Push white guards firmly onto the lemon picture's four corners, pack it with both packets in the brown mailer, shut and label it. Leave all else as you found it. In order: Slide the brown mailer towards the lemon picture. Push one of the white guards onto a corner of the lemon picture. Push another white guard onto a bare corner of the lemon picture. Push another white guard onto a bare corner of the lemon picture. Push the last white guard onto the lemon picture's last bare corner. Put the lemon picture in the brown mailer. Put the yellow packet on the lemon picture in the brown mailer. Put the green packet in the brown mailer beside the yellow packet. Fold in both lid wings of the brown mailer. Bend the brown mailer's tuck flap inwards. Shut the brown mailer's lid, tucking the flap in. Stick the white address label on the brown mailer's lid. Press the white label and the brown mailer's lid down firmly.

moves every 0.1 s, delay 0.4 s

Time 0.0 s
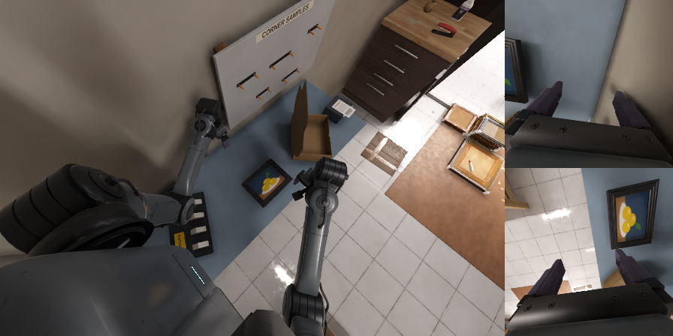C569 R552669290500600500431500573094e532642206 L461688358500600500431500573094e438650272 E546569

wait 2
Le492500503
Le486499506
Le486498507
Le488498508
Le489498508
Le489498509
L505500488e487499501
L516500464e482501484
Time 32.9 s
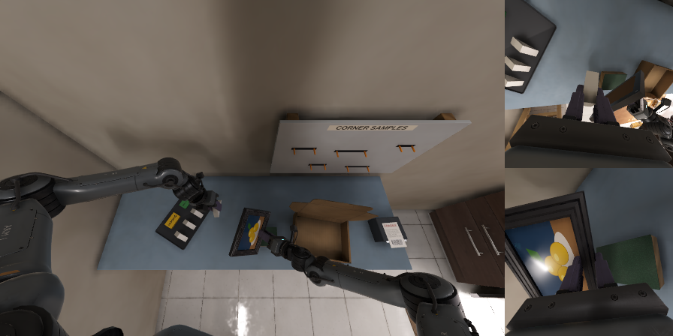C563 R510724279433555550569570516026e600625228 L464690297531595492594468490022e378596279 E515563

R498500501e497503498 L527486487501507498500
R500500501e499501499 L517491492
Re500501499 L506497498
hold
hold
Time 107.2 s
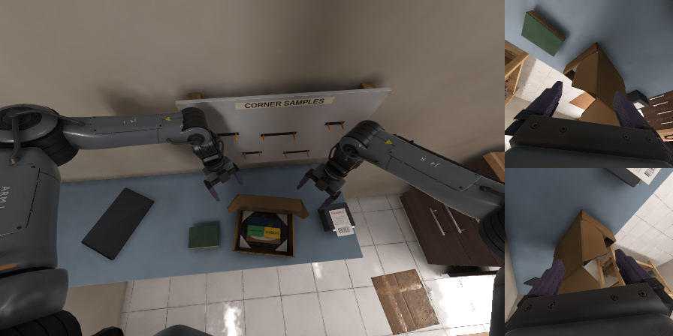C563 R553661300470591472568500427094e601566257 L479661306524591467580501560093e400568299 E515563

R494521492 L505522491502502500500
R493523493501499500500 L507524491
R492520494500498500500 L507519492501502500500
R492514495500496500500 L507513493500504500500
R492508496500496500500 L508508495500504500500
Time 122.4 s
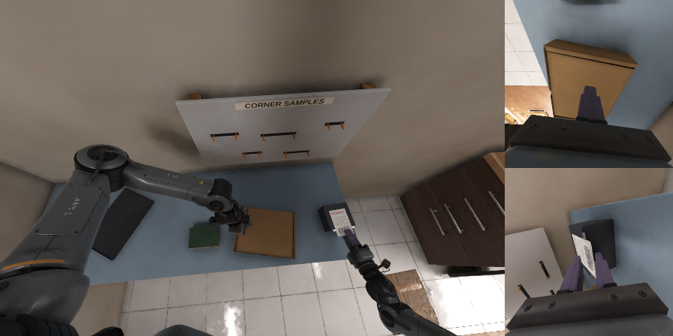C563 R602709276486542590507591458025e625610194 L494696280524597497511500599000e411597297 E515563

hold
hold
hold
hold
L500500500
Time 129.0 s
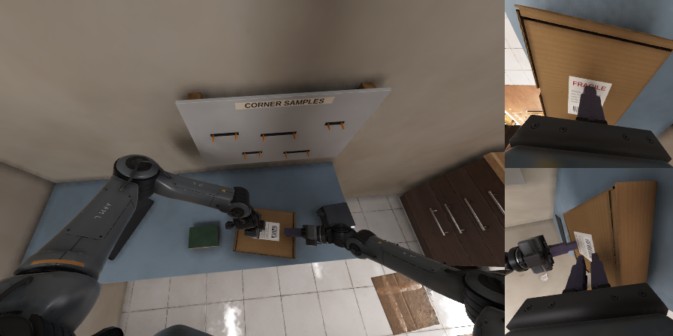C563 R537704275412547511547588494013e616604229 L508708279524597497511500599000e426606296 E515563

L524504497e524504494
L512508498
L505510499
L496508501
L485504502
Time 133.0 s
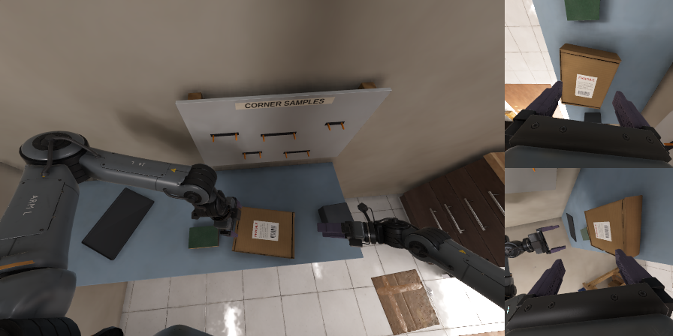C563 R561670272412547511546588494094e633580208 L485673281524597497512500599094e399584297 E515563

hold
hold
hold
hold
hold
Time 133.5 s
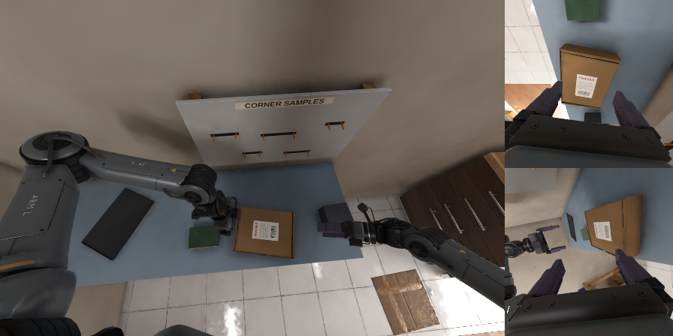C563 R561670272412547511546588494094e633580208 L485673281524597497512500599094e399584297 E515563

done
